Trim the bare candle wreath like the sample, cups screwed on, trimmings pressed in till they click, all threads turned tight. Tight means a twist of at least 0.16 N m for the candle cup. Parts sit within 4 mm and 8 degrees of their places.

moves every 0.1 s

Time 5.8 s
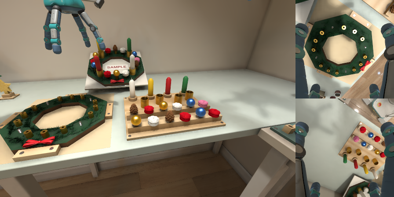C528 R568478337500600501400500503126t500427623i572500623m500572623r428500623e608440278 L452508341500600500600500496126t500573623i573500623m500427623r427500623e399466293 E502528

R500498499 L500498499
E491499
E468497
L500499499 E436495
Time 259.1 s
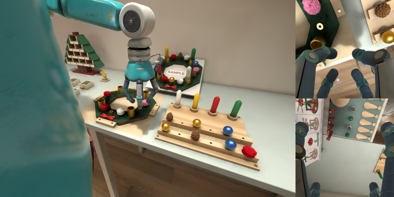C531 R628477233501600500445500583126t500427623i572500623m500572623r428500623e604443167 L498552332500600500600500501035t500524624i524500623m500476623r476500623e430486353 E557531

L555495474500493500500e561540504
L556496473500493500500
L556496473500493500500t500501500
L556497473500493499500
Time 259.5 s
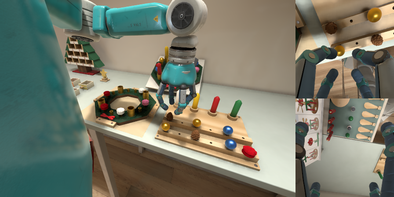C531 R630476233501600500445500584126t500427623i572500623m500572623r428500623e605442168 L525550322500600500599500511035t500524624i524500623m500476623r476500623e460500353 E557531

L555498473500493499500
L555498473500493500500
L554499474500493500500
L552499475500493499500
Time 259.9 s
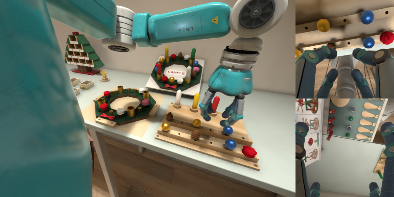C531 R630476233501600500445500584126t500427623i572500623m500572623r428500623e605442168 L549550310499600500598501522036t500525624i524500623m500476623r476500623e486505344 E557531

L546499478500493499500
L536500482500493499500
L527500487500494499500
L518499491500495499500
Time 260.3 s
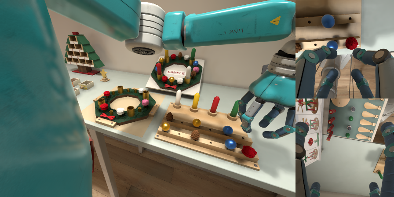C531 R629476233501600500445500584126t500427623i572500623m500572623r428500623e605442168 L566550302500600499595500532036t500525624i524500623m500476623r476500623e502504335 E557531

L509499495
hold
hold
hold
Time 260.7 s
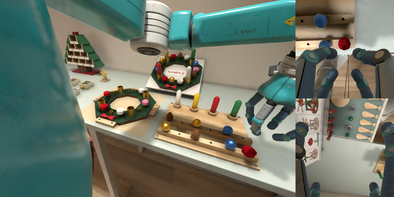C531 R629476233501600500445500584126t500427623i572500623m500572623r428500623e605442168 L569550300500600499594500534036t500525624i524500623m500476623r476500623e504504333 E557531

hold
L499508500
L499518500
L499527500
